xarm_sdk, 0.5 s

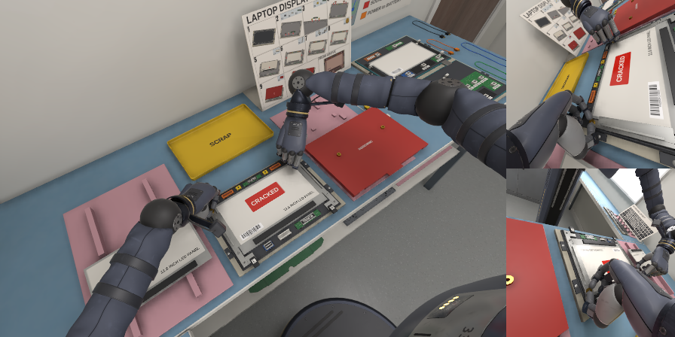R 543 -156 2, -4 5 -100, -65 75 6, 0, tips 18 35 106, 19 56 108, 7 44 67, -10 41 61, -22 40 55. L 555 121 2, 4 -5 -100, -60 80 -6, 0, tips 17 -35 106, 19 -57 108, 7 -44 66, -10 -42 59, -21 -40 54. Base. Camera 216 185 634, 50 -30 -82, -57 -82 -5
right.set_servo_cartesian([543.2, -156.2, 1.7, 176.3, 0.4, -139.0])
right.set_gripper_position(3)
right.move_thumb(17.9, 34.7, 106.2)
right.move_index(19.0, 56.4, 107.7)
right.move_middle(6.7, 43.8, 67.2)
right.move_ring(-9.6, 40.9, 60.7)
right.move_little(-21.6, 40.5, 54.9)
left.set_servo_cartesian([554.8, 120.7, 2.1, -176.6, 0.2, -143.0])
left.set_gripper_position(3)
left.move_thumb(17.4, -35.3, 106.2)
left.move_index(19.4, -56.9, 108.4)
left.move_middle(6.7, -44.4, 66.3)
left.move_ring(-9.7, -41.8, 58.9)
left.move_little(-21.2, -40.5, 53.6)
base.move(0.0, 0.0, 0.0)

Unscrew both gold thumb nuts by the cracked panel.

right.set_servo_cartesian([541.7, -156.2, 0.6, 176.7, -0.1, -112.2])
right.set_gripper_position(0)
right.move_thumb(18.4, 39.1, 104.3)
right.move_index(19.8, 51.2, 105.3)
right.move_middle(6.7, 43.8, 68.0)
right.move_ring(-9.6, 41.0, 60.8)
right.move_little(-21.3, 40.0, 55.3)
left.set_servo_cartesian([554.2, 122.2, 0.1, -176.4, 0.2, -115.9])
left.set_gripper_position(0)
left.move_thumb(18.7, -42.5, 102.9)
left.move_index(20.5, -47.9, 103.4)
left.move_middle(6.7, -44.4, 65.3)
left.move_ring(-9.8, -42.1, 58.7)
left.move_little(-21.1, -41.5, 52.6)
